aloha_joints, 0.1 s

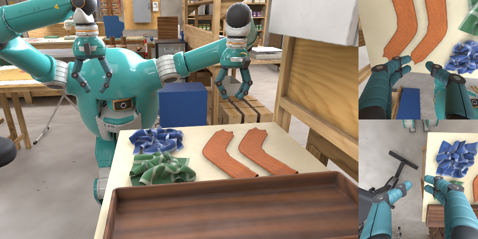R joints 156 53 -78 94 124 -103 -11, 438 -36 1011, 0 0 -100, 0 100 0, 24, tips 0 -22 145, 12 20 146, -12 20 146. L joints 159 99 -98 97 -67 109 -58, 469 388 970, 0 -1 -100, 1 -100 1, 29, tips 0 24 146, 12 -22 147, -12 -22 147. Torso joints 270. Base. Camera 1220 83 1219, -91 16 -39, 18 98 -1
[2.768, 1.734, -1.713, 1.698, -1.174, 1.898, -1.005, 0.23, 0.000, 0.024, 0.146, 0.012, -0.022, 0.147, -0.012, -0.022, 0.147, 2.718, 0.926, -1.363, 1.644, 2.173, -1.790, -0.183, 0.19, 0.000, -0.022, 0.145, 0.012, 0.020, 0.146, -0.012, 0.020, 0.146, 0.270, 0.000, 0.000, 0.000]

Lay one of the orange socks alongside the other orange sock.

[2.741, 1.759, -1.719, 1.702, -1.162, 1.862, -0.988, 0.23, 0.000, 0.024, 0.146, 0.012, -0.023, 0.147, -0.012, -0.023, 0.147, 2.718, 0.926, -1.363, 1.644, 2.173, -1.790, -0.183, 0.20, 0.000, -0.022, 0.145, 0.012, 0.020, 0.146, -0.012, 0.020, 0.146, 0.270, 0.000, 0.000, 0.000]
